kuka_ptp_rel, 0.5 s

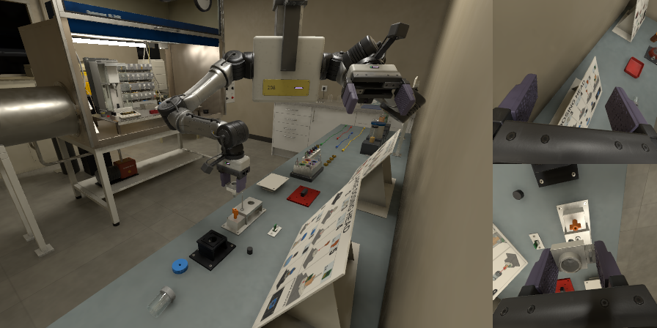R joints 54 39 -69 96 65 -92 86, 513 -211 1032, -5 -1 -100, -56 -83 3, 51. L joints 69 22 -54 92 24 -77 48, 705 99 1325, 86 -8 -51, -9 -100 0, 94. Torso joints 533. Base. Camera 1186 -161 1394, -92 -1 -39, -2 100 1

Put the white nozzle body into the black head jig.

R: PTP_REL {A1 3.22, A2 -9.74, A3 0.38, A4 -34.36, A5 0.20, A6 7.20, A7 -23.30}
R: GRIP(41.4)
L: PTP_REL {A1 -0.04, A2 0.00, A3 -0.01, A4 0.06, A5 -0.02, A6 -0.03, A7 0.04}
